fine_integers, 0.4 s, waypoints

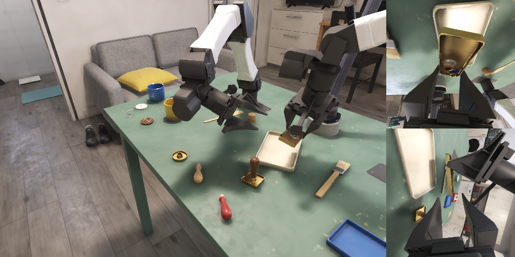R 285 -6 121, -52 76 -40, -42 18 89, 45. L 195 48 83, -24 -32 -92, 33 -91 23, 45. Camera 713 426 450, -40 -76 -51, -87 49 -5
28471,-562,12064,10203,-22572,-16052,4501,19524,4809,8332,27933,4344,-4233,4461

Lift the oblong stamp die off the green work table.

28384,-140,11994,10203,-22572,-16052,4501,19372,5011,8351,27933,4344,-4233,3475
